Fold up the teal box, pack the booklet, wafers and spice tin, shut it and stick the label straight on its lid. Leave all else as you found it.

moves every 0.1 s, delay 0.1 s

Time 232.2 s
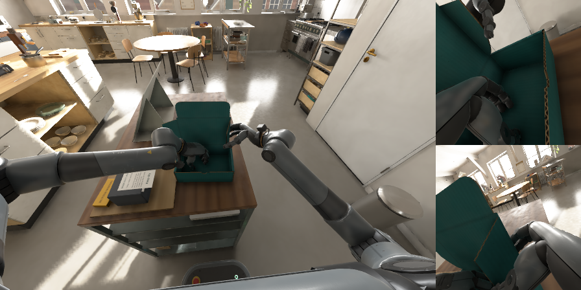C547 R510606359412547499499500600066t517501623i527583625m506584624r484583621e598609261 L479634346500600501420500440039t517481623i526427624m506423624r485423621e390562281

R521502505t499504500
R526502505
R531502506
R529501506t500501500
R522501505
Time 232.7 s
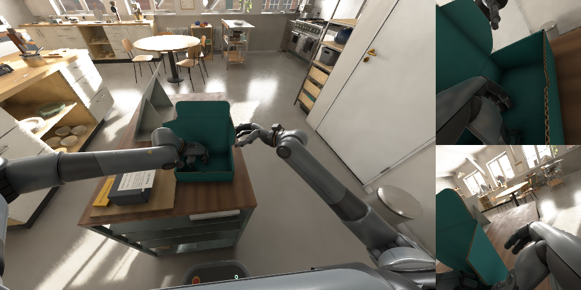C547 R523606361412547499499500600062t516505624i527583625m506584624r484583621e605604257 L479634346500600500420500440039t517481623i526427624m506424624r485423621e390562281

R512502503
Rt500502500
Rt500503500
Rt500504500
Rt500504500 Lm500499501
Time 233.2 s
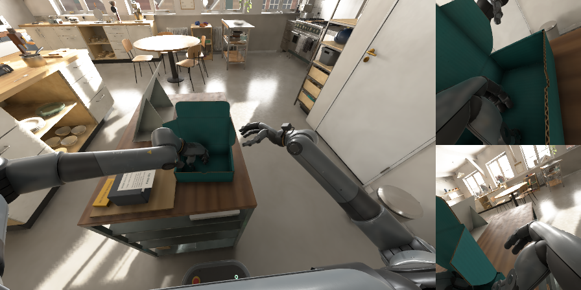C547 R527606361412547499499500600059t516508624i527583625m506584624r484583621e607603257 L479634346500600500420500440039t517481623i526427624m506424624r485423621e390562281

L497512499t500509502i501489502m500492502r499493501
L497507498t500522501i502478502m500482501r498480502
L498495496t501528500i503469500m500480502r498476501
L499481494t500525497i503472498m500474499r498482499
L499466493500498500500i502484496r499489498
L496461489499496500500i501495498m500491498
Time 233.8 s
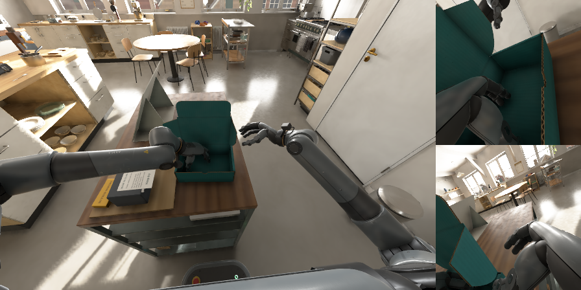C547 R527607361412547499499501600057t516510624i527583625m506584624r484583621e607603255 L479628343500600500420500440096t517509623i529397624m506397625r482398622e387557277

L488466486499492501500r500497499
L481472487499488501500
L476479490499484500500
L473485493499483500500
L470490496499483500500e489485477
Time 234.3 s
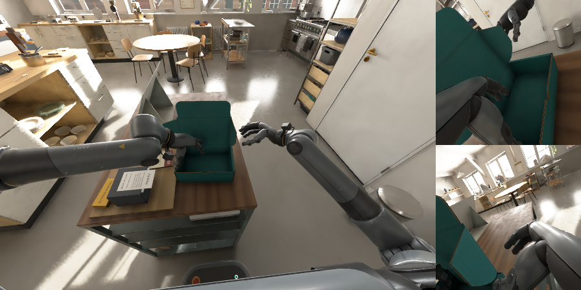C547 R527606361412547499499500600057t516510624i527583625m506584624r484583621e607603256 L470613337500600498435499424096t516513622i529393623m506393624r482393621e380549266

L467495500499483501500
L466497502500482501500
L466498502500482500500
L466498502500482500500
L467498502500483500500
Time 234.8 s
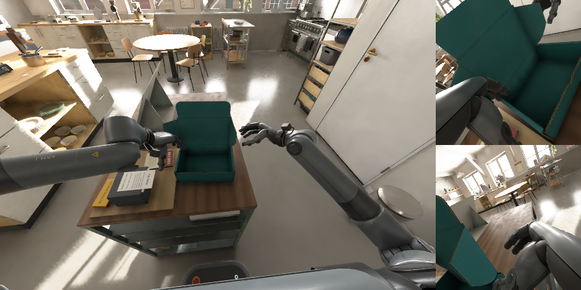C547 R527607361412547499499500600057t516510624i527583625m506584624r484583621e607603256 L452610337501600498463498407096t516513622i529393623m506393624r482393621e376544254

R500500500 L470499506500483500500
L474500511500483501500
L479501518500483501500
L483502522501482500500
L484503524502483500500
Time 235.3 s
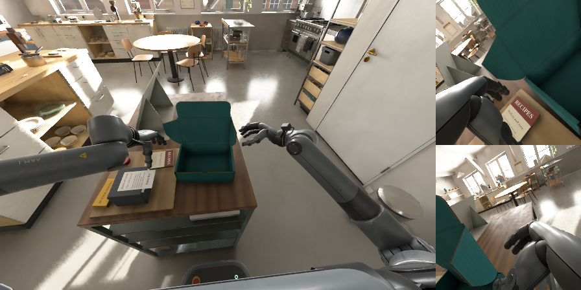C547 R527607361412547499499500600057t516510624i527583625m506584624r484583621e607603256 L438610344501600498494499400096t516513622i529393623m506393624r482393621e375545254

L485503522501484501500
L488502518501487501500
L492501513501491500500
L496501506501495500500
hold
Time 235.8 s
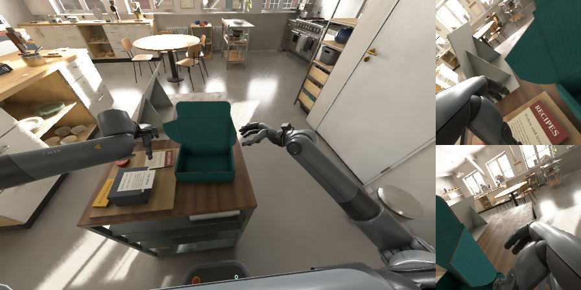C547 R527607361412547499499500600057t516510624i527583625m506584624r484583621e607603255 L431611353501600501519500402096t516513622i529393623m506393624r482393621e377549259

hold
hold
hold
Lt500503499i500496499m500499500r500499500
Lt500510495i501488494m500492496r499495498
Lt500518490i502485490m500485491r499491495
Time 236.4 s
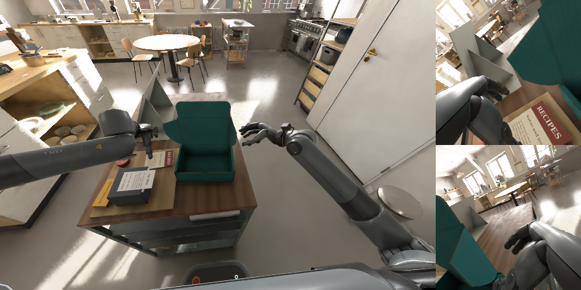C547 R527607361412547499499500600057t516510624i527583625m506584624r484583621e607603256 L431611353501600501519501402096t516515621i529391622m506392624r482393621e377549259

Lt501519488i502479485m500484489r498483488
Lt501513490i501488489m500485488r498482486
Lt500507493i501493493m500490491
Lm500494495r499493494
hold
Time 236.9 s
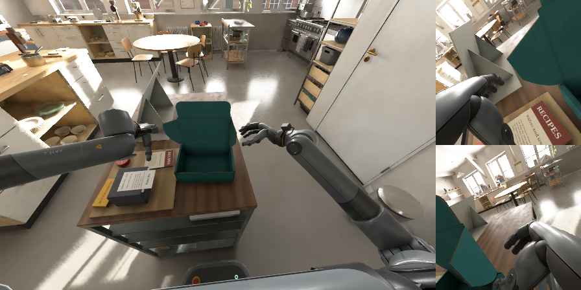C547 R527607361412547499499500600057t516510624i527583625m506584624r484583621e607603256 L431611353501600501519501402096t517536607i532371607m506370608r480371606e377549259

Lt500497502i500503503m500502503r500503503
L501500500t500494506i499509507m500509507r501509508
L502501501t500488509i499512510m500512510r501512510
L503502501t500488508i499512509m500513509r501512509
L503502501501501501500t500488506i499512508m500512508r501511507
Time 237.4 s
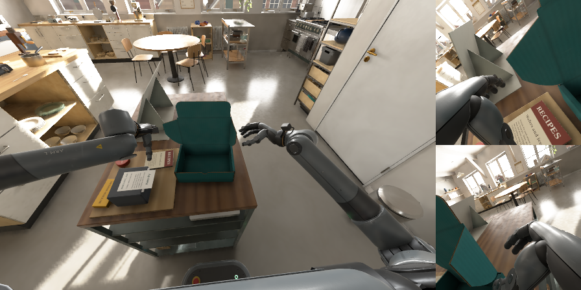C547 R527607361412547499499500600057t516510624i527583625m506584624r484583621e607603256 L432611353501600501519501402096t517528614i531380615m506379616r481380613e377549259

L503502500t500493504i499506504m500505504r501506504
L504502500i499505503m500504503r500504502
L504503500t500498501m500502501
L504504501501501501500t500507497i500503501m500503501
L503509500t500497501i500507502m500505501e500502502
